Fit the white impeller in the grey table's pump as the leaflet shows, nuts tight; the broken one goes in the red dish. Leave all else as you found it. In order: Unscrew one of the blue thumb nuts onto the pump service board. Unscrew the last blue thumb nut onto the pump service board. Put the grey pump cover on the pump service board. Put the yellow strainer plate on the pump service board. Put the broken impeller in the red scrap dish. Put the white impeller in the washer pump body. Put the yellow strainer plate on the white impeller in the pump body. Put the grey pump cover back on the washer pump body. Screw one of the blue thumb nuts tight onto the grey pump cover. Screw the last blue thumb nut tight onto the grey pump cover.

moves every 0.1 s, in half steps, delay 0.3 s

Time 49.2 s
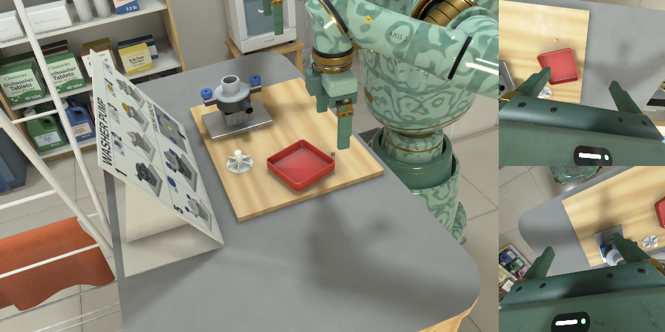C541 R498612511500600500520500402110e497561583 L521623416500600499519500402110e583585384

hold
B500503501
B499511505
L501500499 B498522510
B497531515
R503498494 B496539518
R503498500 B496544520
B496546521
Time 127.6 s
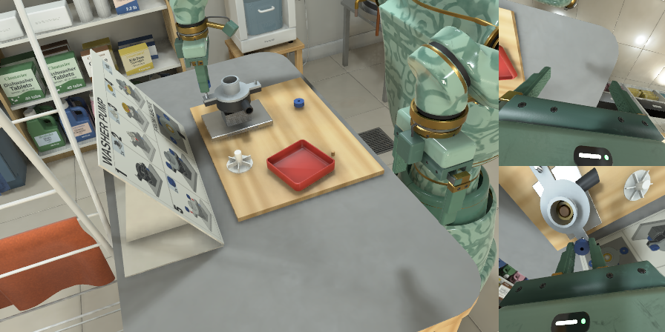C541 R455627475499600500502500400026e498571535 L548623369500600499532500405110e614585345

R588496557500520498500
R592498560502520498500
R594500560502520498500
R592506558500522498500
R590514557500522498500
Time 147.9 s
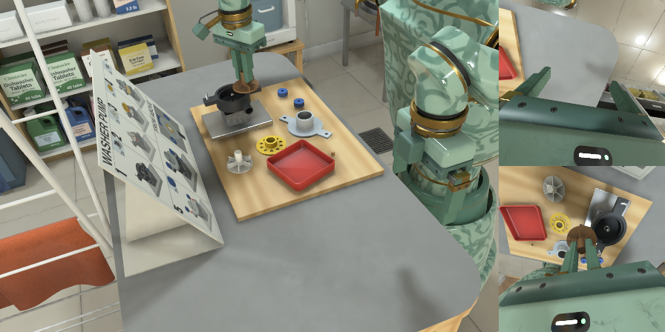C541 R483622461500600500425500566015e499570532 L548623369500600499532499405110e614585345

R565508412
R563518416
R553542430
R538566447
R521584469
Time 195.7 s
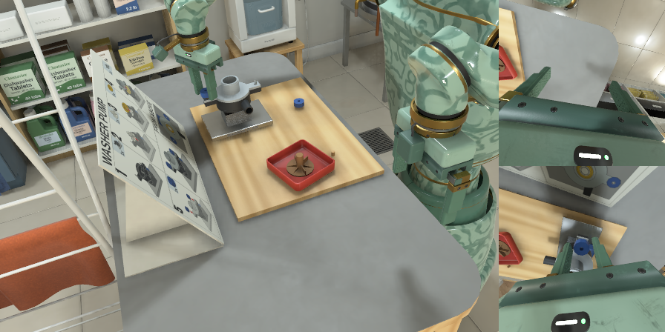C541 R454636474500600500414500550038e495578534 L548623369500600499532500405110e615585345

R502498500500394500500
R502498500500394500500
R500498500498394500500
R500498500498394500500
R500498500500396500500
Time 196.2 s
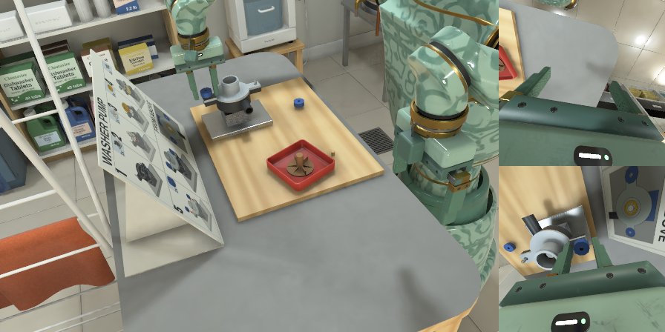C541 R454636474500600500410500455038e496577534 L548623369500600499532500405110e615585345

R502500500500394500500
R502500500500402500500
R502500502500418500500
R502498500500444500500
R502498500500474500500
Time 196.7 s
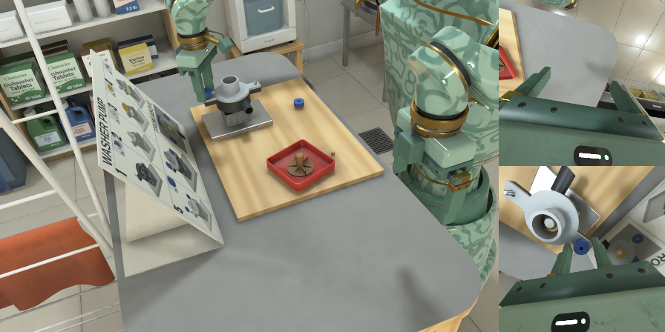C541 R454636474500600500486500401038e496576534 L548623369500600499532500405110e615585345

hold
hold
R500500502500500500462
hold
hold
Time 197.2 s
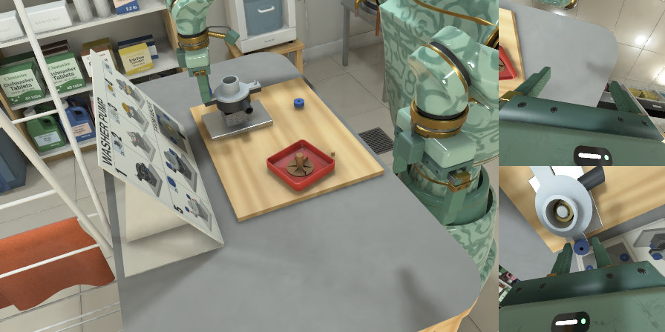C541 R454636474500600500511500401038e496576533 L548623369500600499532500405110e615585345

hold
R500498500500516500500
R500498500500542500500
R500498500500570500500
R500498500500592500500
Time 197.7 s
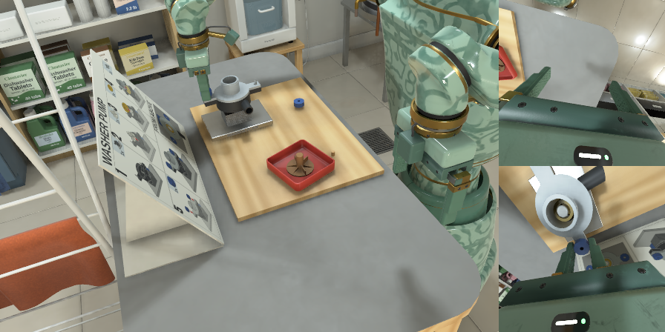C541 R454636474500600500507500400026e496576533 L548623369500600499532500405110e615585345

R500498500500602500500
R500498500500606500500
R500498500502606500500
R500498500502606500500
R500498500500606500500
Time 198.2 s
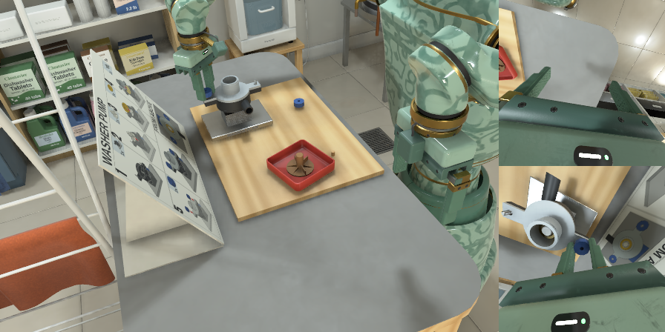C541 R454636474500600500432500427026e496577534 L548623370500600499531499405110e615585345

R500498500500606498500
R500498500500606498500
R500498500500606500500
R500498500500606500500
R500498500500606498500
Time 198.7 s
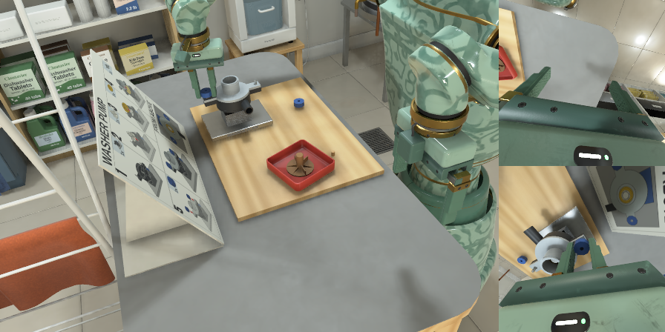C541 R454636475500600500401500517026e496578534 L548623370500600499532499405110e615585345

R500498500500606498500
R500498500500606500500
R498498500500606500500
R498498500502606500500
R498498500502606500500
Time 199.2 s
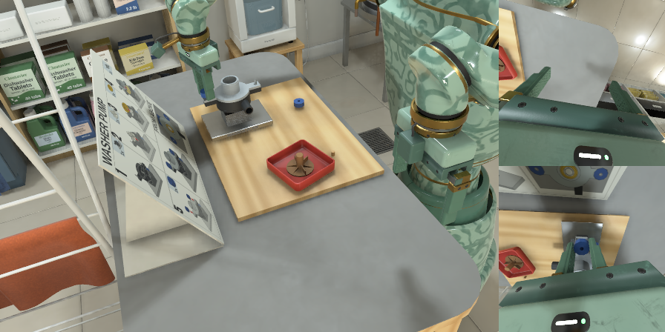C541 R455636474500600500460500592026e495579535 L548623369500600499532500405110e615585345

R498498500502606500500
R500498500502606500500
R500498502502606500500
R500498502502606500500
R500498502502606498500
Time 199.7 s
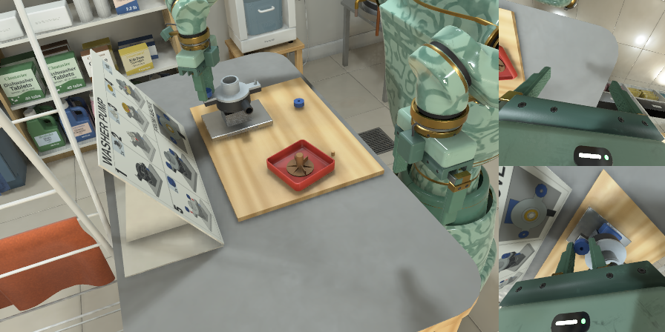C541 R455636474500600500554501584026e495581535 L548623369500600499532500405110e615585345

R500498502502606498500
R500498502500606498500
R500498502500606498500
R500498502500606498500
R500498502500598498500
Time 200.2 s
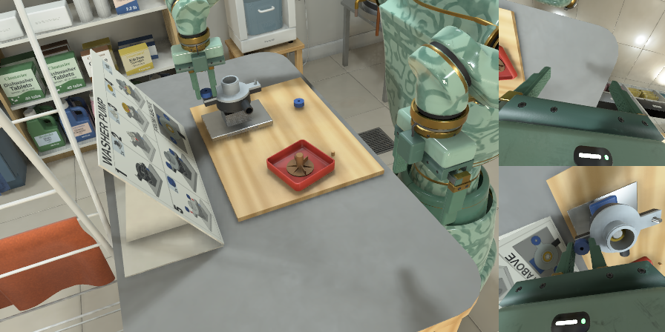C541 R454636474499600500600501501026e494583535 L548623369500600499532500405110e615585345

R500498502500582498500
R500498502500556498500
R500498502500526498500
hold
R502498500500500500500
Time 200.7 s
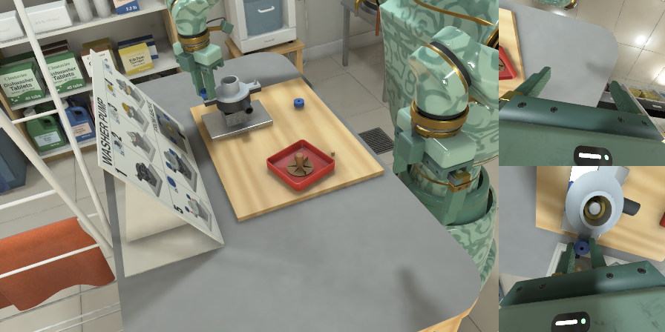C541 R454636474500600500570500429026e494585535 L548623369500600499532500405110e615585345

hold
hold
R500498502500500500512
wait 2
R502498500
R502498500500482500500
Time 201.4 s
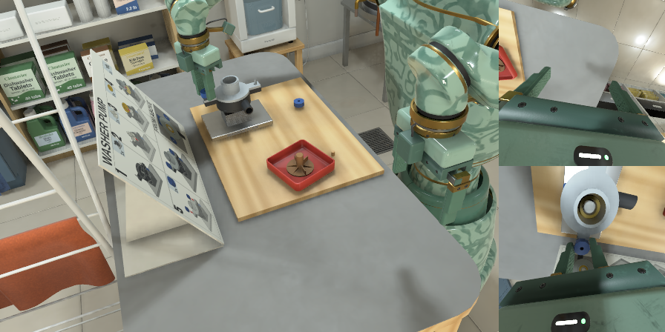C541 R454636474500600500568500427038e494585535 L548623369500600499531500405110e615585345

R502498500500452500500
R502500500498424500500
R502500500498406500500
R500500500500396500500
R500498500500392500500
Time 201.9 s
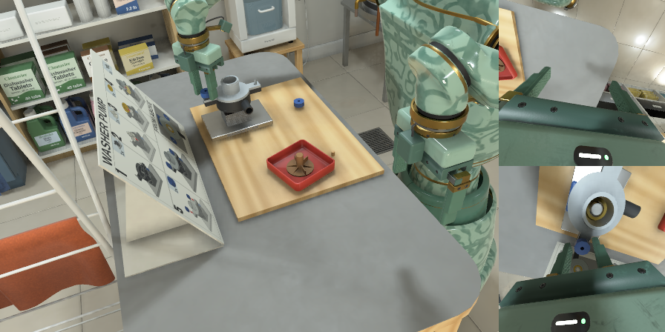C541 R454636474500600500588500452038e494584535 L548623369500600499532500405110e615585345

R500498500498392502500
R502498500498392502500
R502498502500392500500
R502498500500392500500
R500498500498392500500
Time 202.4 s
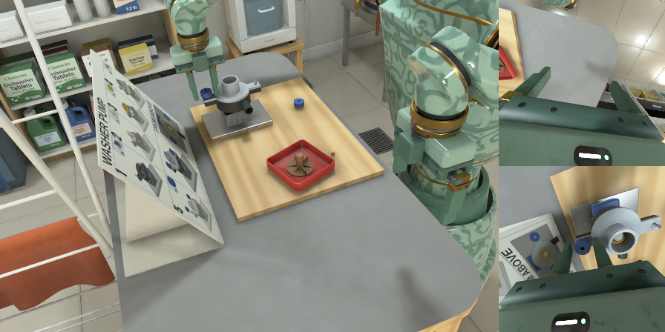C541 R454636474500600500588500547038e494582535 L548623369500600499532499405110e615585345

R500500500498392500500
R500500500500392502500
R502498500500390502500
R502498502500390500500
R500498502498392500500
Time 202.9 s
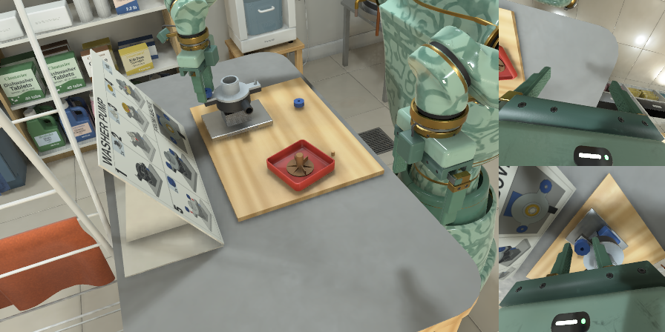C541 R454636474500600500507500600038e495580534 L548623369500600499532499405110e615585345

R500500500498392500500
R500500500500392500500
R502498500500392500500
R502498500498392500500
R500498502498392500500
